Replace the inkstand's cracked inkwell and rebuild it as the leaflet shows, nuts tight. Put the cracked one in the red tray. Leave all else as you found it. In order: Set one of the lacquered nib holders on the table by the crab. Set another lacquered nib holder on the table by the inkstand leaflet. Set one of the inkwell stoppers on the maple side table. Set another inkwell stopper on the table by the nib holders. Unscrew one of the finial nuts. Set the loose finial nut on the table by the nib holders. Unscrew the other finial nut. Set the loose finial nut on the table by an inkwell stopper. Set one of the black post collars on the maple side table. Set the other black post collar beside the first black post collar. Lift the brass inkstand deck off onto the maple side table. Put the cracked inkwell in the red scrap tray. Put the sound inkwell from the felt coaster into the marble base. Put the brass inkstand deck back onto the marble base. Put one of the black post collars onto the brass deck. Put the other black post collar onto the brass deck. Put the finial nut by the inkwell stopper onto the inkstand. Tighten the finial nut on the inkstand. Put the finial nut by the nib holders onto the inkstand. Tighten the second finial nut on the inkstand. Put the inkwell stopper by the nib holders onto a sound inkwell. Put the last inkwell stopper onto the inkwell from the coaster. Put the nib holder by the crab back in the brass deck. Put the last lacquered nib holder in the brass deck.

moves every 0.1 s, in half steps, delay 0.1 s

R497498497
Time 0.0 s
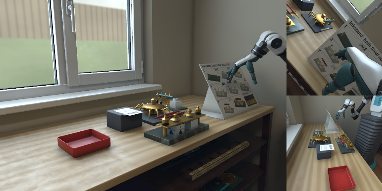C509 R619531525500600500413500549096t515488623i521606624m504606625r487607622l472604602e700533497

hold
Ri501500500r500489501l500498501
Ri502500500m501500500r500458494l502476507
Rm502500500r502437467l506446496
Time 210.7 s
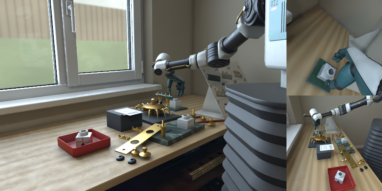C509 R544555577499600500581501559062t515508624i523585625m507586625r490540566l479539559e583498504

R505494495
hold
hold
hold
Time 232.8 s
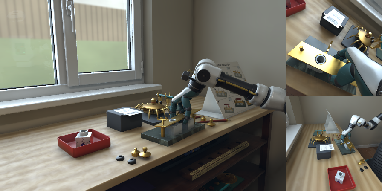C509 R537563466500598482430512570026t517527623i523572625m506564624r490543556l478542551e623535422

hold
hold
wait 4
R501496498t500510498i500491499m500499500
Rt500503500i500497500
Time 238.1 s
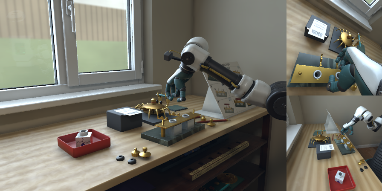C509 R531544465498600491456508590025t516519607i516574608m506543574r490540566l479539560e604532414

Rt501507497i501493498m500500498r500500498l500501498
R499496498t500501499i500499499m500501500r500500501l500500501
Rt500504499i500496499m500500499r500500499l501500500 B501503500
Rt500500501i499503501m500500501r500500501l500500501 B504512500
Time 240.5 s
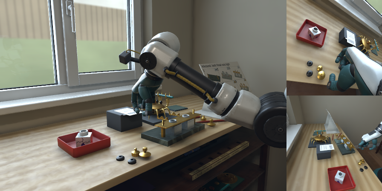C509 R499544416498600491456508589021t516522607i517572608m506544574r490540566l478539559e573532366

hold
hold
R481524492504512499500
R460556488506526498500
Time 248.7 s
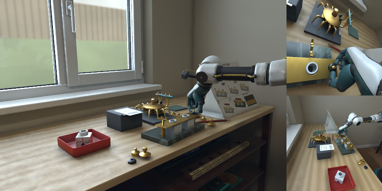C509 R555561486503599489470511595010t518528607i518564607m506544568r490542560l478540554e614508406

Rt499493500i499508500m500500501l500500501
Rt499495500i499509501m500500503r500499503l500500502
Ri498508500m500500505r500498503
Ri499505501r500498503l500500502
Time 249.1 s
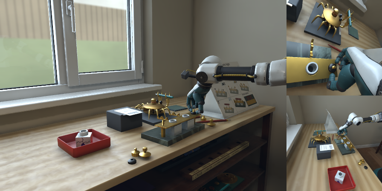C509 R555561485503599489470511595021t517522607i517571607m506543570r490541562l478540556e614508406

R501490498m500500503r500500502
R501470498r500500502l500500502
R498446492500496500500i500500501m500500501r500500502
R485428475502488501500i500498500m500500501l501500501
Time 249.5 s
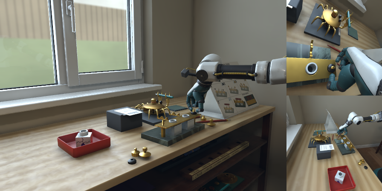C509 R555558486503599489470511595023t517521607i516575608m506543574r490540565l478540558e615507406

R468426455502480501500i500497499l501499501
R449442433502476501500
R438466419501474502500i500499500
R431486409501474504500
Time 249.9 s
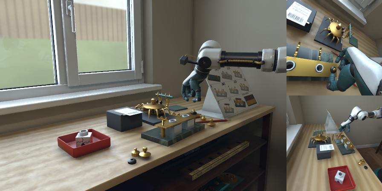C509 R547546476503600491457509590021t517521607i517572607m506543574r490540566l479539559e621500409

R429496409503474503500
R429504409503474503500
R429510409502474501500
R431514409502474501500
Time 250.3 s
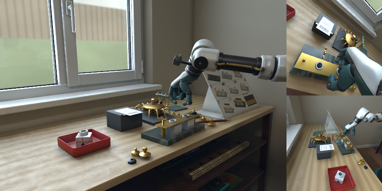C509 R533547459503600494442507581021t517521607i517572608m506543574r490540566l479539559e619508405

R431518409502474501500
R431520410503474503500
R432522412501474504500
R432526412502474501500
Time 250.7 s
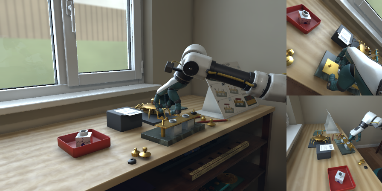C509 R519551441502600496428504569021t517521607i517572608m506543574r490540566l479539559e608522395

R432528412502474501500
R432530412503474503500
R434532414503474503500
R437536417502474501500
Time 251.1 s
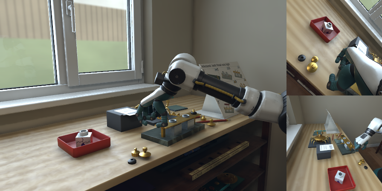C509 R506557424501600498417502556021t517521607i517572608m506543574r490540566l479539559e595532380

R439540419502474501500
R447542431503478503500
R461538446503482503500
R480522470
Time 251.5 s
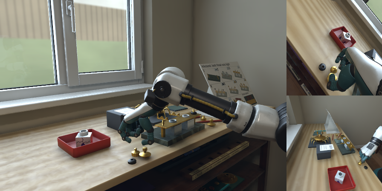C509 R494566410500600500409501541021t517521607i517572608m506543574r490540566l479539559e585537366

hold
hold
R500520500500504500500
R496542499500510500500
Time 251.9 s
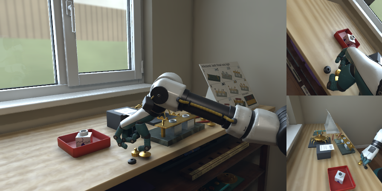C509 R492568408500600500408500539021t517521607i517572608m506543574r490540566l479539559e583538363

R495554497
R497542497
R502524499
hold
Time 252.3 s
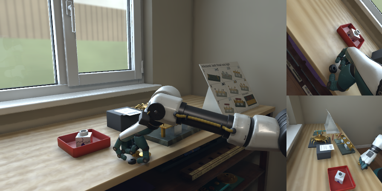C509 R491578408500600500409500542021t517521607i517572608m506543574r490540566l479539559e583539360

hold
Rt500505499i500495500
Rt500505500
hold
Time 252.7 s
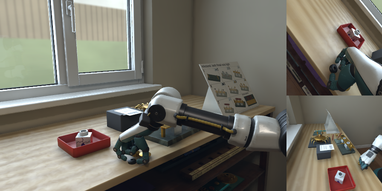C509 R491578408500600500409500542017t517524606i517570607m506543574r490540566l479539559e583539360

Ri500496500
Ri500496501
Rt501502500i501496501
Rt501503500i501495501
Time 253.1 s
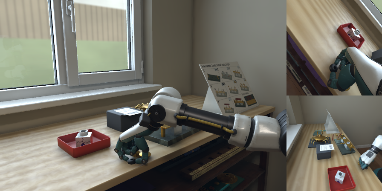C509 R491578408500600500409500543013t517526607i517565608m506543574r490540566l479539559e583539360

Rt500500499i500499500
Rt500502499i500498499m500500498r500501499l500500499
Rt500504498i500497498m500500497r500500497l500500497
R503498497m500500497l501500497
R503486497t500504499i501495499m500500497r500500497
R504470499500502500500m500500497r500500497l501501498
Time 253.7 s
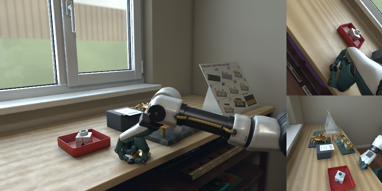C509 R491578408500600500409500542010t517528606i518564607m506543571r490540564l479539557e583539360

R505446505m500500497r500500497l500501498
R512432515500504500500m500500497r500500497l500500498
R526424537500506500500m500500497r500500497l500500498
R539426556500506500500
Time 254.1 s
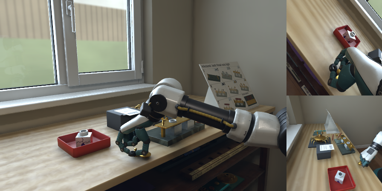C509 R492570409500600500410500544010t517528607i518564608m506543568r490540560l479540554e583538362

R552438571500506500500m500500497r500501498l500501498
R555448577500506500500
R559458582500506500500
R559464584500506500500m500501499r500501499l500501499
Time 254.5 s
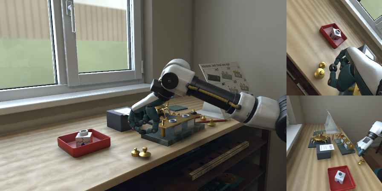C509 R501558422500600500412500548010t517529607i518564608m506543564r490541558l478541552e591534376

R562474585499506498500
R559480582500506500500
R554490573500506500500m500501499r499501499
R544498559500506500500
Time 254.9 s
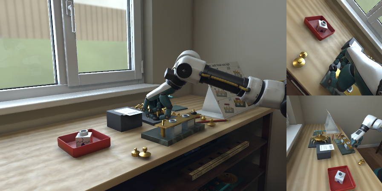C509 R513553440500600500414500551010t517529607i518564608m506544563r490541557l478542551e603525392

R526500535
R509500512
R502498499
hold
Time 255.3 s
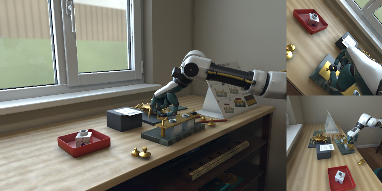C509 R519553448500600500416500554011t517529607i518564608m506545562r490542556l478542551e609520397

hold
R499498498
R499502498501500502500
R497506497499500502500
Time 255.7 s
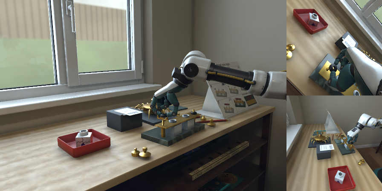C509 R519554448500600500416500553011t517529607i518564608m506545562r490542556l478542551e609520397

R499510496
R499510496
R499508498
R499508498501500502500
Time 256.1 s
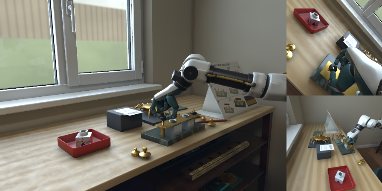C509 R518556448499600499415500553011t517529607i518564608m506545562r490542556l478542551e609521396

R499508498
R501510498
R501508498
R501508498
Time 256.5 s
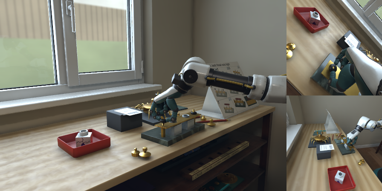C509 R518559448498600499415499553011t517529607i518564608m506545562r490542556l478542551e608522395

R501510498
R501510498
R501508498
R501504498
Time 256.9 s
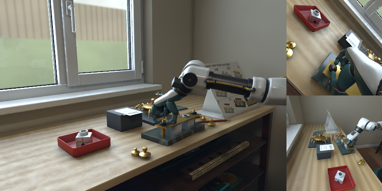C509 R518561448498600499416499553011t517529607i518564608m506545562r490542556l478542551e608523394

hold
R501496498
hold
hold
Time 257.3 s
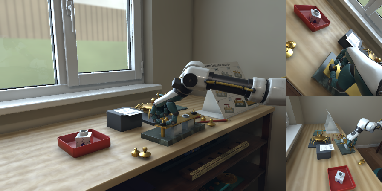C509 R518561448499600499415499553011t517529607i518564608m506545562r490542556l478542551e608523394

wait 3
R501498498
Rt500502499i500495498r500501500
R501500498t500501499i500498499
Rt500499500i500501500r500499500
